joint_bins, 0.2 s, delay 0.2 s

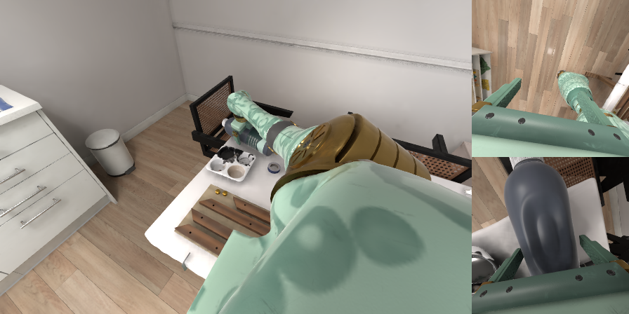R joints 34 49 4 45 50 -91 7, 406 -726 799, -1 -33 -94, -21 -92 33, 110. L joints 7 135 0 104 163 -94 38, 386 432 1182, 0 0 -100, 0 -100 0, 110. Torso joints 325. Base. Head -62 45. Camera 109 -72 1363, 33 -62 -71, -88 -47 0

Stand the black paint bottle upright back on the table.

130 128 127 126 127 129 127 255 128 128 128 128 128 128 128 255 128 128 128 128 128 128
